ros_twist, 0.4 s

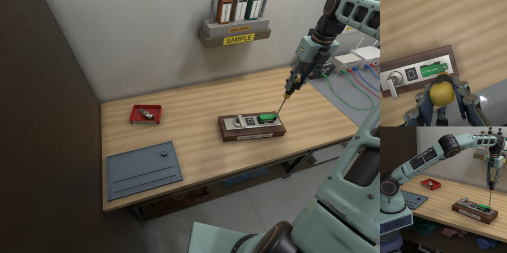R 652 -127 273, 5 3 -100, 32 -95 -1, 31. Base. Head 12 51. Camera -5 150 735, 61 13 -78, 21 -98 0

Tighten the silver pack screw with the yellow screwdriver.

twist: {linear: {x: 0.007, y: -0.008, z: 0.000}, angular: {x: -0.01, y: -0.01, z: 2.14}}
gripper: {position: 0.000}
cmd_vel: {linear: {x: 0.000, y: 0.000}, angular: {z: 0.000}}
head: {pan: 0.00, tilt: 0.00}
